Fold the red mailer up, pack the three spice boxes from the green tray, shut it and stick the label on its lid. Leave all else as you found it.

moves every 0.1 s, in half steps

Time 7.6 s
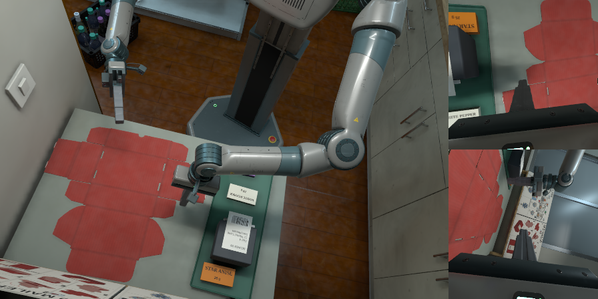C563 R453719372520503402514401500000e447701522 L504753323480597486403482514000e602675342

R448524452514528463500
R448526452515528462500
R446528451514528463500
R448530450514530463500
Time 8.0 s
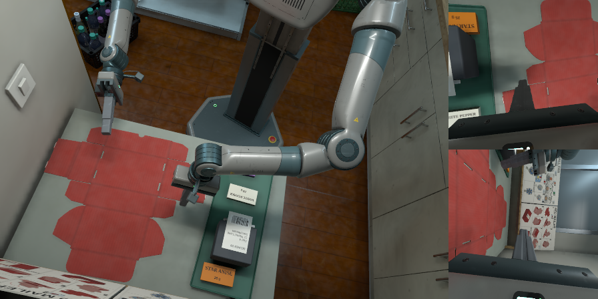C563 R443724363503509400488401491000e447703515 L504753323480597486403482514000e602675342

R448532450514530463500
R448532450514530463500
R446532451514530463500
R448534452515532466500
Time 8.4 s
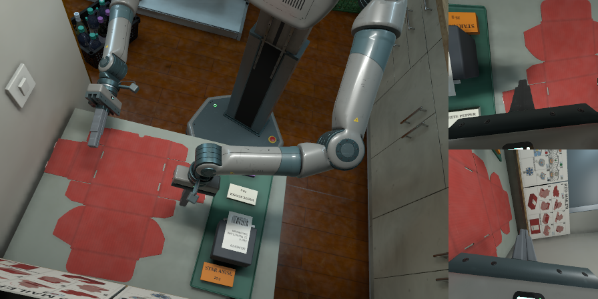C563 R433730354489517402466407487000e446704505 L504753323480597486403482514000e602675342

R447534454516532467500
R450536454516532467500
R448534455518532469500
R450536456519534467500
